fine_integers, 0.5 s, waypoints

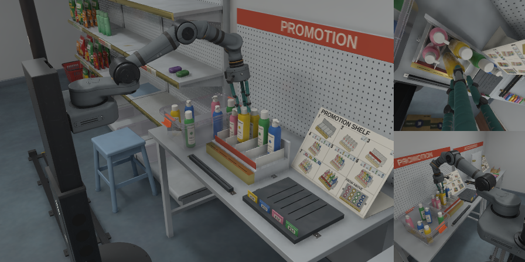R 700 -187 233, 6 -21 -98, 95 -28 12, 35. Base. Camera -271 -1465 944, 44 78 -45, 86 -51 -5
70040,-18704,23307,23620,17429,-1173,3545,0,0,0

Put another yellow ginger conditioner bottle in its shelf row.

70449,-18016,20707,23461,17067,-1617,10,3,-80,-2
